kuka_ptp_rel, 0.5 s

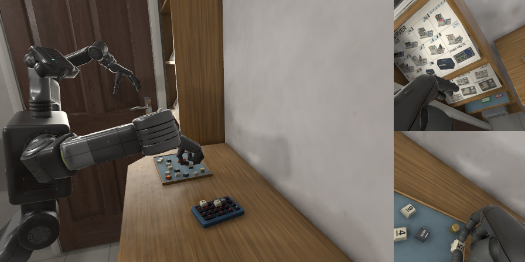R joints 118 41 -107 117 65 -86 101, 512 -175 43, 0 0 -100, 91 -42 0, 5, tips 18 32 107, 18 60 109, 7 43 64, -10 41 58, -21 41 52. L joints 5 127 43 110 115 -77 42, 407 274 310, 0 0 -100, -100 0 0, 96, tips 15 12 123, 21 -106 124, 4 -106 125, -13 -107 122, -28 -104 102. Torso joints 193. Base. Camera 118 -959 451, 46 84 -29, 87 -49 -5

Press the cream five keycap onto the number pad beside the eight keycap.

R: PTP_REL {A1 5.48, A2 10.40, A3 -2.29, A4 0.27, A5 6.77, A6 -16.30, A7 17.25}
R: GRIP(0.0)
R: SET_middle({middle_x 0.0, middle_y 1.0, middle_z -1.5})
R: SET_ring({ring_x -0.9, ring_y 2.5, ring_z -2.1})
L: PTP_REL {A1 0.66, A2 0.28, A3 0.53, A4 -0.88, A5 0.62, A6 -0.84, A7 -0.48}
SET_torso({t1 -5.8})
